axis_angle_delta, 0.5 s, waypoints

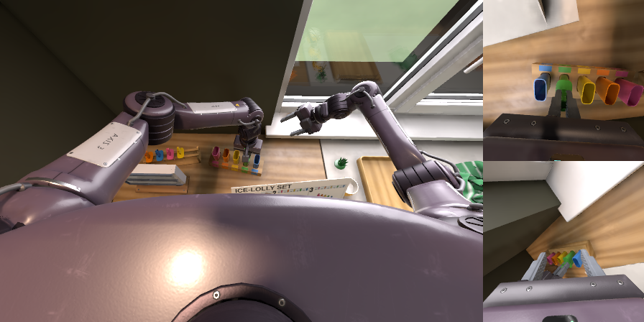R 549 -201 222, 15 61 -78, -52 -62 -59, 65. L 463 -27 121, -1 1 -100, 23 97 1, 8. Base. Head 0 66. Camera 116 -2 847, 40 0 -92, 0 -100 0

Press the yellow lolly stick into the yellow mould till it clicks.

right position: -0.1 0.0 0.0
left position: 0.0 0.8 4.7; rotation: -0.45 0.38 0.81 1.9; gripper: 2.6
base: 0.0 0.0 0.0
